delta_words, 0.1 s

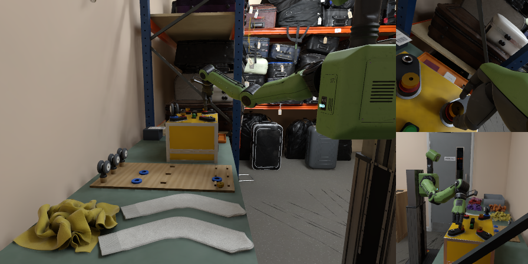R 41 152 1420, -1 100 0, 6 0 100, 21, tips 11 20 125, 15 68 125, 7 44 74, -10 40 66. Base. Camera 391, 0 20 98, 100 0 0

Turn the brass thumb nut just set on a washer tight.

R left 14 down 1 away 4 ccw 2 tipleft 2 close 6t506506500i500501500m500500500r500500500 B500500500
